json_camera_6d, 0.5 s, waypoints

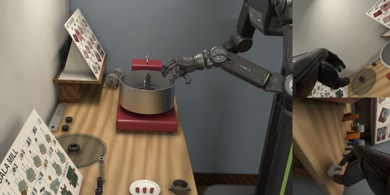R 123 -75 2082, -6 50 86, -100 -3 -5, 10, tips 13 22 104, 14 54 105, 5 37 59, -8 34 53, -17 33 48. L 84 -82 1416, -61 73 30, 79 55 26, 22, tips 12 -22 104, 18 -57 106, 3 -57 106, -11 -58 102, -23 -59 92. Base. Camera 795, 5 -91 -40
{"right": {"position": [0.123, -0.075, 2.082], "rotation": [0.002, 0.866, -0.500, -0.998, -0.029, -0.054], "gripper": 0.010, "thumb": [0.013, 0.022, 0.104], "index": [0.014, 0.054, 0.105], "middle": [0.005, 0.037, 0.059], "ring": [-0.008, 0.034, 0.053], "little": [-0.017, 0.033, 0.048]}, "left": {"position": [0.084, -0.082, 1.416], "rotation": [-0.024, -0.402, 0.915, 0.790, 0.553, 0.264], "gripper": 0.022, "thumb": [0.012, -0.022, 0.104], "index": [0.018, -0.057, 0.106], "middle": [0.003, -0.057, 0.106], "ring": [-0.011, -0.058, 0.102], "little": [-0.023, -0.059, 0.092]}, "base": [0.000, 0.000, 0.000]}

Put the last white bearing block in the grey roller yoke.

{"right": {"position": [0.125, -0.102, 2.070], "rotation": [0.002, 0.866, -0.500, -0.998, -0.028, -0.054], "gripper": 0.000, "thumb": [0.014, 0.038, 0.099], "index": [0.015, 0.039, 0.100], "middle": [0.005, 0.037, 0.055], "ring": [-0.008, 0.033, 0.049], "little": [-0.017, 0.033, 0.044]}, "left": {"position": [0.084, -0.082, 1.416], "rotation": [-0.024, -0.402, 0.915, 0.790, 0.553, 0.264], "gripper": 0.022, "thumb": [0.013, -0.022, 0.104], "index": [0.018, -0.056, 0.106], "middle": [0.003, -0.057, 0.106], "ring": [-0.011, -0.058, 0.102], "little": [-0.023, -0.059, 0.092]}, "base": [0.000, 0.000, 0.000]}
